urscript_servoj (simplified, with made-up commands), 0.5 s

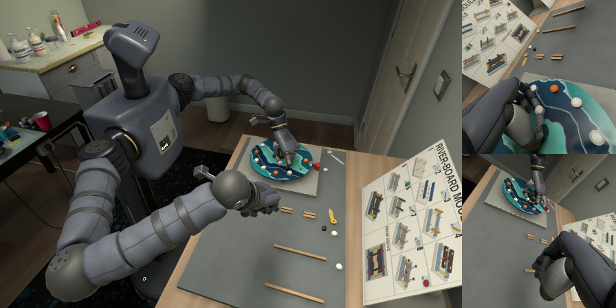R joints 94 61 -77 103 112 -73 -27, 506 -211 186, 0 0 -100, 34 94 0, 0, tips 21 44 80, 17 48 124, 6 44 75, -10 40 66, -23 39 60. L joints 68 53 -67 114 72 -63 22, 517 133 59, -6 -7 -100, -77 64 0, 4, tips 18 -33 106, 18 -60 108, 7 -44 66, -10 -41 59, -21 -41 53. Torso joints 637. Base. Camera 609 -623 742, -28 72 -64, 95 32 -5
right: servoj([1.6456, 1.0664, -1.3358, 1.8055, 1.9619, -1.2704, -0.4721])
right: rq_move(255)
right: set_thumb([0.021, 0.044, 0.080])
right: set_index([0.017, 0.048, 0.124])
right: set_middle([0.006, 0.044, 0.075])
right: set_ring([-0.010, 0.040, 0.066])
right: set_little([-0.023, 0.039, 0.060])
left: servoj([1.1899, 0.9184, -1.1738, 1.9981, 1.2600, -1.1020, 0.3754])
left: rq_move(243)
left: set_thumb([0.018, -0.033, 0.106])
left: set_index([0.018, -0.060, 0.108])
left: set_middle([0.007, -0.044, 0.066])
left: set_ring([-0.010, -0.041, 0.059])
left: set_little([-0.021, -0.041, 0.053])
set_torso([0.637])
set_base([0.000, 0.000, 0.0000])

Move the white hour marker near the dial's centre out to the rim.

right: servoj([1.6466, 1.0657, -1.3358, 1.8069, 1.9611, -1.2704, -0.4699])
right: set_index([0.017, 0.047, 0.124])
right: set_little([-0.022, 0.039, 0.060])
left: servoj([1.2366, 1.0413, -1.0944, 2.0566, 1.4074, -1.1616, 0.3118])
left: rq_move(250)
left: set_thumb([0.018, -0.034, 0.105])
left: set_index([0.018, -0.057, 0.107])
left: set_middle([0.007, -0.045, 0.066])
left: set_little([-0.021, -0.040, 0.054])
set_base([0.000, 0.000, -0.0001])
